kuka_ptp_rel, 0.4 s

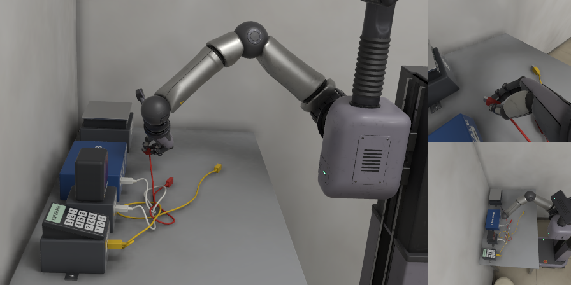R joints 132 10 22 87 117 78 33, 538 -229 64, 54 -44 -71, -82 -46 -34, 5, tips 12 31 105, 20 49 105, 5 48 106, -8 36 47. Torso joints 698. Base. Camera 495 1254 649, -8 -93 -35, -100 6 6

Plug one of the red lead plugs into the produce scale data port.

PTP_REL {A1 8.71, A2 7.43, A3 -7.45, A4 13.12, A5 -16.14, A6 -18.75, A7 9.47}
GRIP(0.0)
